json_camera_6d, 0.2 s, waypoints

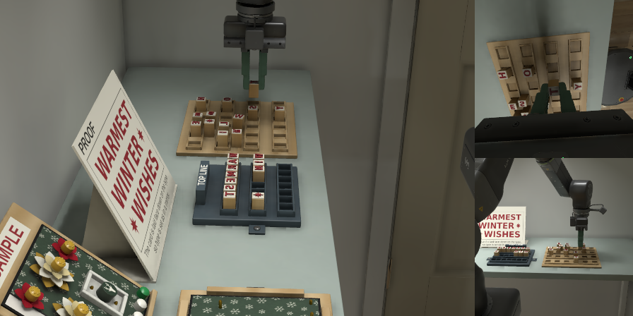R 31 -142 1474, -1 90 44, 100 3 -3, 17. Base. Camera 597, 1 -90 -44
{"arm": {"position": [0.031, -0.142, 1.474], "rotation": [0.040, -0.437, 0.898, 0.999, 0.026, -0.032], "gripper": 0.017}, "base": [0.000, 0.000, 0.000]}

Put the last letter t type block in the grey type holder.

{"arm": {"position": [0.031, -0.121, 1.427], "rotation": [0.034, -0.436, 0.899, 0.999, 0.028, -0.024], "gripper": 0.010}, "base": [0.001, 0.000, 0.000]}
